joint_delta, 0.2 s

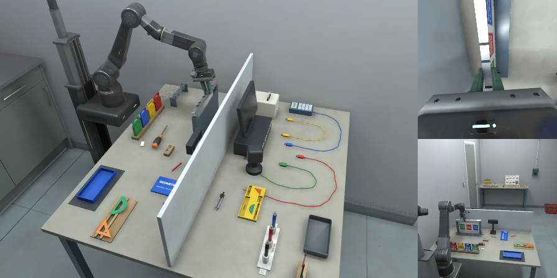R joints -8 40 65 -4 62 -82, 689 13 213, 22 -2 -98, -98 -3 -22, 15. Torso joints 485. Base. Camera 1281 -1401 1162, -30 71 -64, 93 36 -4

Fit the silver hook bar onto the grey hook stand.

R500502504499494501485 B500500500
